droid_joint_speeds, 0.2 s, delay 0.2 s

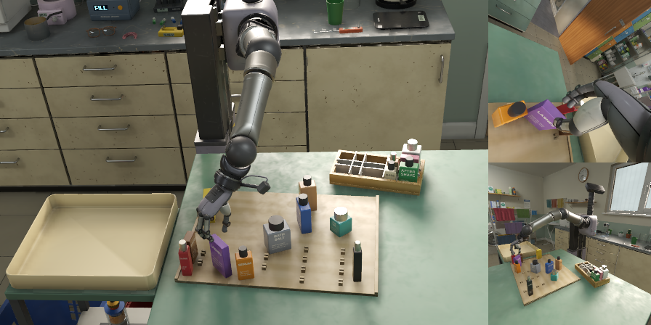R joints 153 63 -86 56 -11 -38 63, 14 -766 130, 0 0 -100, -76 -65 0, 29, tips 12 19 104, 20 60 106, 5 60 105, -8 34 55. Torso joints 815. Base. Camera 268 -1876 1102, -13 81 -57, 99 10 -8

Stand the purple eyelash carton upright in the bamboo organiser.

[-0.05, 0.04, 0.05, 0.00, -0.01, 0.05, 0.03, 0.64, 0.000, 0.000, 0.000, 0.000, 0.000, 0.000, 0.000, 0.000, 0.000, 0.000, 0.000, 0.000, 0.000, 0.000, 0.000, 0.00]
